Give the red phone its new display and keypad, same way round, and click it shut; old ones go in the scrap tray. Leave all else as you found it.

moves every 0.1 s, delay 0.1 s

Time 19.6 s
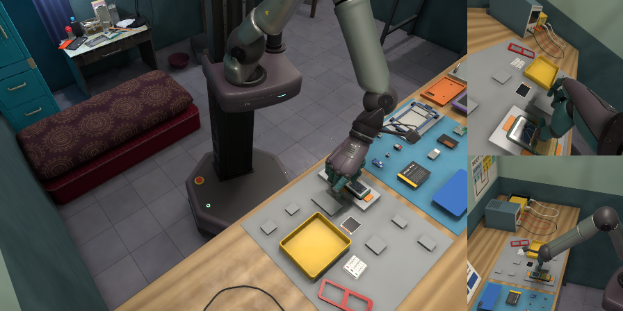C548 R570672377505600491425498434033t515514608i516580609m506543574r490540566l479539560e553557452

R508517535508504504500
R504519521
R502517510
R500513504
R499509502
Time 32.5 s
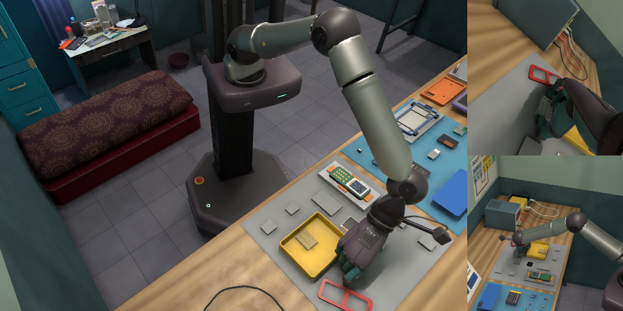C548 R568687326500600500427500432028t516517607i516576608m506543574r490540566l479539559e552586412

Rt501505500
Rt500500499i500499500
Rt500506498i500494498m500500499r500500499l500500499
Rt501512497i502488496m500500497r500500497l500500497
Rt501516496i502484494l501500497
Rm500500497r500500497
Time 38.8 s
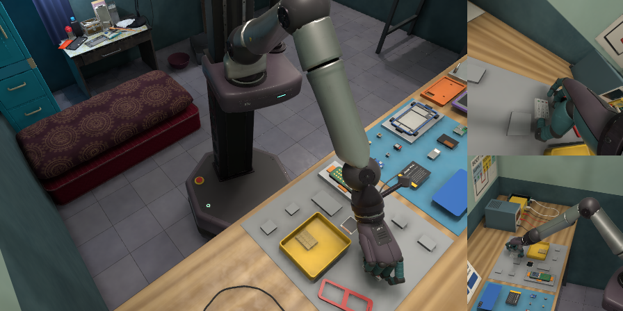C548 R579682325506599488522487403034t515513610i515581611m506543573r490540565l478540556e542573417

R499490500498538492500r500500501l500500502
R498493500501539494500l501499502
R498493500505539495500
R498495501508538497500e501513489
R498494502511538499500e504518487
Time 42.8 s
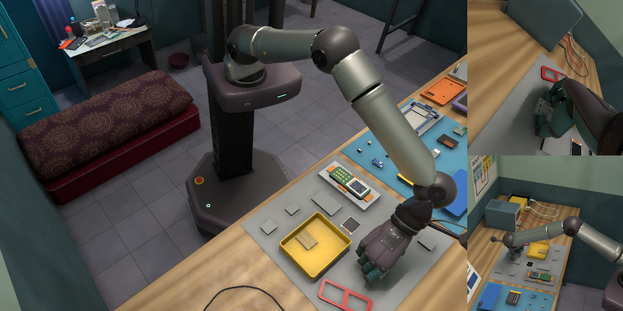C548 R579686324500600500423500437020t516518606i518564608m506543574r490540566l479539559e553593408

Rt500505499i500497498m500500498r500501498l500500499
Rt501506499i501495498m500500497l500500498
Rt500506498i501493497m500500497r500500497l500500497
Rt500505498m500500497r500500497
Rt500505498i502491496m500500497l501501498
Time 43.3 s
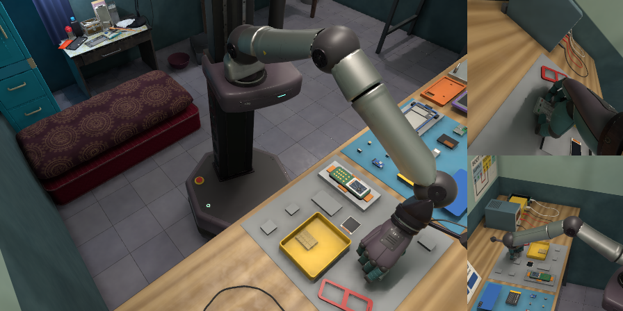C548 R579686324500600500423500436018t517521607i517566609m506543571r490540563l478539557e553593408

Rt500505497i502490495r500501498l501501498
hold
Rt500507497i502488495m500500499r499501498
R498496500
R498491501t500508496i502487493m500501498l500500499
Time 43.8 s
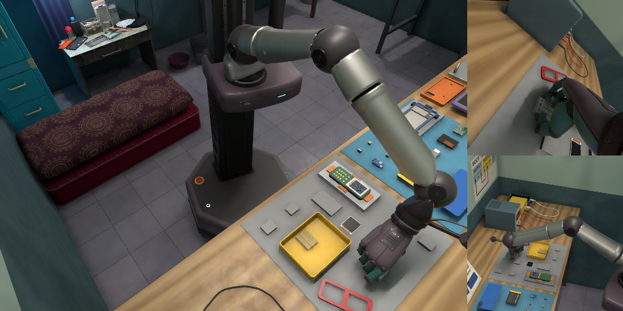C548 R579686324500600500423500436018t517522608i518566609m507544568r490541560l479540555e552593408

R498483503499500499500
R498475508497500499500t499509496i502486493r500501498l500500499e499479511
R498469518493500497500e498463522
R496466530489500495500t499511495i503485492m500500499l500501499e497450534
R494470541485501492500e496444544
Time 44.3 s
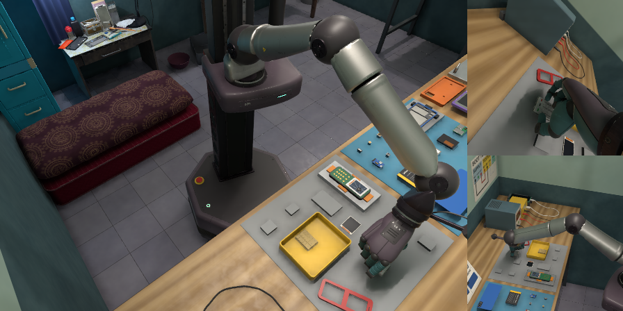C548 R579678327502600496423499436018t517522608i519566609m507544566r490542558l478540553e551583414

R493478550483501491500t500512494i502484491m500500498r500500499l500501499e498446550
R492487557483501490500e500452553
R492493563485501490500t500513494i501483491r500501499l500500499e502459554
R491496567
R491498569498501496500
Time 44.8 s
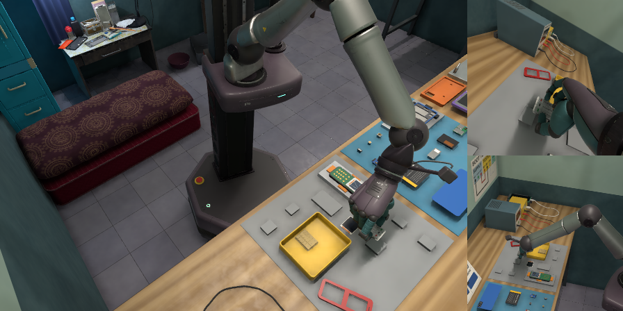C548 R577671346514596474422495438018t517522608i519566609m507544564r490543557l478541552e551564435

R492499566506501501500t500514493i502482490m500501499r500500499l501500499
R494500561513501505500
R495500557517501509500
R496500554519501510500
R496503552518501510500
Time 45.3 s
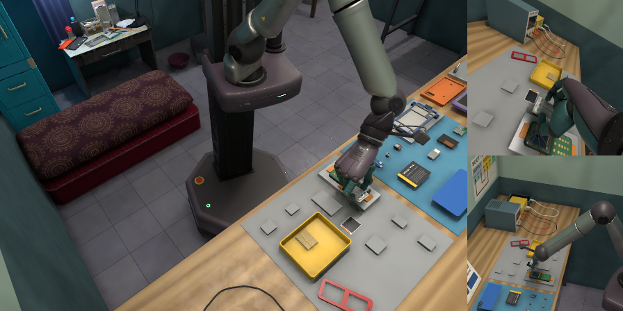C548 R574671371510598484421498439019t518522608i517566609m507545563r490543556l478541551e546557442

R496508548515500509500e501499504
R497513537511500506500e506502502
R497517525507500504500
R498517513
R498514507
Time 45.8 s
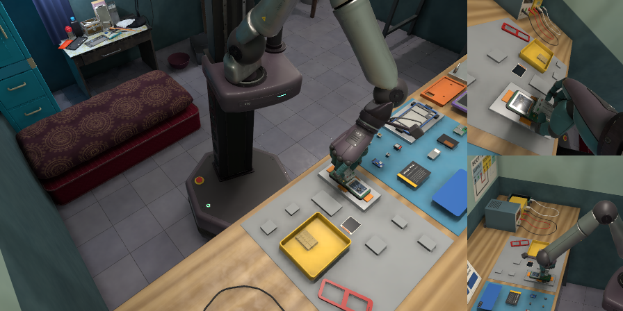C548 R573675387501600500421500439019t518522608i517566609m507545563r490543556l478541551e548557443

R499509503
hold
hold
Rt498514492i503483491
hold
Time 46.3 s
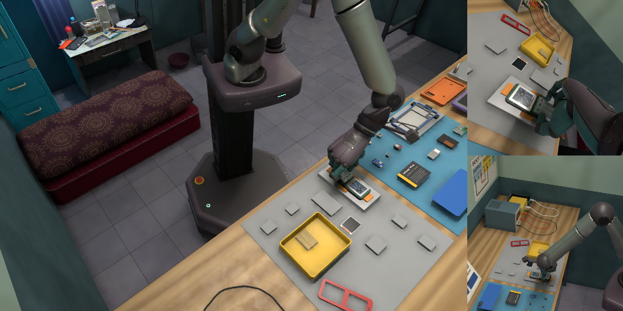C548 R573678388500600501421501439019t518522608i517566609m507545563r490543556l478541551e549558442

hold
hold
hold
hold
R499501501497499496500
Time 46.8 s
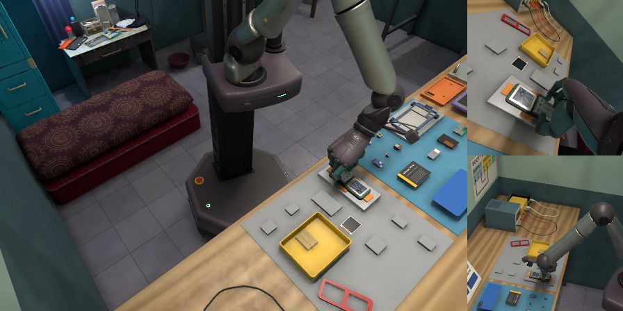C548 R573679388500600501421501439019t517522608i517566609m507545563r490543556l478541551e549558442

R498502501495499494500
R498502501495499494500
hold
hold
hold
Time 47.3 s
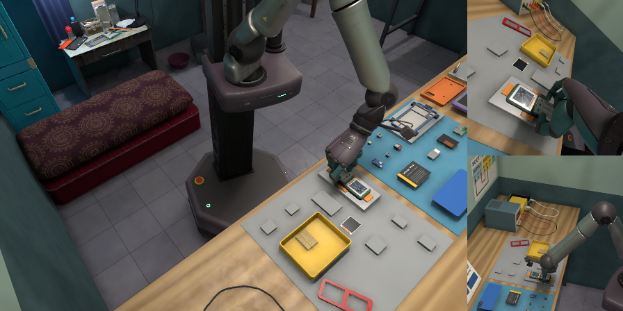C548 R573679388506600496422502438019t516522608i517566609m507545563r490543556l478541551e548557444

R499499501
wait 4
R499500500500501500500
hold
R499501500
R499502500
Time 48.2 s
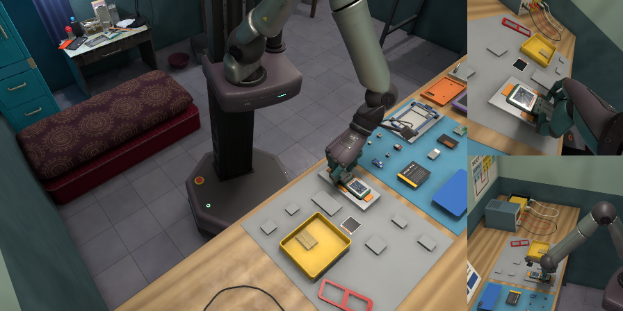C548 R573680388506600496421502439019t516522608i517566609m507545563r490543556l478541551e549557444

R499502501
R499503501
hold
R499503501
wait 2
R499501501
